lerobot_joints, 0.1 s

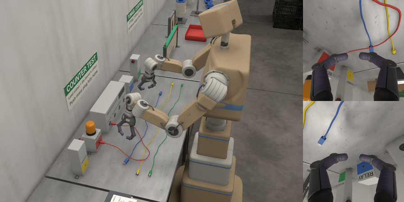R joints 38 -6 -11 73 -51 -107 20, 494 -194 91, 22 -22 -95, 75 66 2, 25, tips 0 -21 130, 0 21 130. L joints 30 3 -6 87 -30 -110 5, 476 293 92, 17 26 -95, -89 46 -3, 24, tips 0 21 130, 0 -20 131. Torso joints 578. Base. Camera -25 1504 1289, 22 -78 -59, -96 -27 -1
{"right_j1.pos": 37.9, "right_j2.pos": -5.6, "right_j3.pos": -10.8, "right_j4.pos": 73.1, "right_j5.pos": -51.2, "right_j6.pos": -107.1, "right_j7.pos": 20.2, "right_grip.pos": 20, "right_thumb_x.pos": 0.0, "right_thumb_y.pos": -21.0, "right_thumb_z.pos": 129.7, "right_index_x.pos": 0.0, "right_index_y.pos": 20.8, "right_index_z.pos": 130.1, "left_j1.pos": 30.1, "left_j2.pos": 3.3, "left_j3.pos": -6.3, "left_j4.pos": 86.9, "left_j5.pos": -30.0, "left_j6.pos": -109.6, "left_j7.pos": 5.1, "left_grip.pos": 19, "left_thumb_x.pos": 0.0, "left_thumb_y.pos": 20.7, "left_thumb_z.pos": 130.2, "left_index_x.pos": 0.0, "left_index_y.pos": -20.3, "left_index_z.pos": 130.8, "t1.pos": 577.5, "forward.pos": 0.0, "left.pos": 0.0, "turn_left.pos": 0.0}

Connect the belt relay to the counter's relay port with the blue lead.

{"right_j1.pos": 36.8, "right_j2.pos": -5.6, "right_j3.pos": -9.5, "right_j4.pos": 74.4, "right_j5.pos": -50.8, "right_j6.pos": -108.0, "right_j7.pos": 20.5, "right_grip.pos": 20, "right_thumb_x.pos": 0.0, "right_thumb_y.pos": -21.3, "right_thumb_z.pos": 129.5, "right_index_x.pos": 0.0, "right_index_y.pos": 21.1, "right_index_z.pos": 130.1, "left_j1.pos": 29.7, "left_j2.pos": 3.8, "left_j3.pos": -4.9, "left_j4.pos": 87.3, "left_j5.pos": -29.2, "left_j6.pos": -110.2, "left_j7.pos": 5.3, "left_grip.pos": 19, "left_thumb_x.pos": 0.0, "left_thumb_y.pos": 21.4, "left_thumb_z.pos": 130.4, "left_index_x.pos": 0.0, "left_index_y.pos": -20.2, "left_index_z.pos": 130.8, "t1.pos": 577.5, "forward.pos": 0.0, "left.pos": 0.1, "turn_left.pos": 0.0}
